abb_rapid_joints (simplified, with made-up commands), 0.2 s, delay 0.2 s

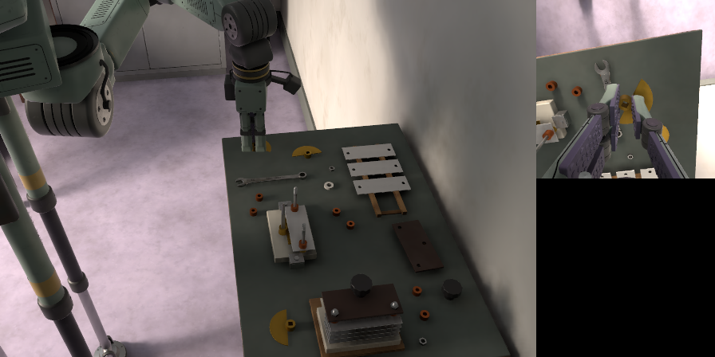R joints -64 97 72 139 72 95 -54, 526 -38 863, 1 -1 -100, 40 92 0, 13. Torso joints 585. Base. Camera 259 -808 1528, 26 68 -69, 93 -36 -1
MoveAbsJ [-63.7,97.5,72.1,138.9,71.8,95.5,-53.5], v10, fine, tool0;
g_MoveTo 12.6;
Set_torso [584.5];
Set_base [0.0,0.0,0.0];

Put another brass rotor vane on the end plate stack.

MoveAbsJ [-43.0,100.6,69.4,132.9,67.9,97.3,-37.4], v500, fine, tool0;
g_MoveTo 9.0;
Set_base [-0.2,0.0,0.0];
